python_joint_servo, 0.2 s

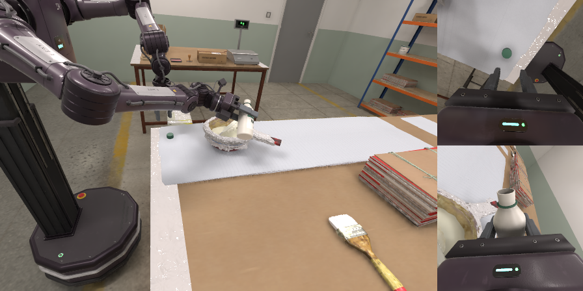R joints 64 40 -86 83 12 -62 -152, 743 -241 983, 89 -33 -31, 5 -60 80, 54. L joints 99 4 -112 90 -69 9 111, 442 -37 901, 0 0 -100, -91 -42 0, 43. Torso joints 741. Camera 426 -853 1311, 26 78 -56, 96 -26 9
right.servo_j([1.111, 0.690, -1.496, 1.449, 0.208, -1.085, -2.661])
right.gripper.move(0.054)
left.servo_j([1.733, 0.066, -1.947, 1.564, -1.208, 0.157, 1.933])
left.gripper.move(0.043)
torso.move(0.741)

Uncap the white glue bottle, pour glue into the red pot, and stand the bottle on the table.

right.servo_j([1.114, 0.694, -1.499, 1.455, 0.202, -1.089, -2.669])
right.gripper.move(0.045)
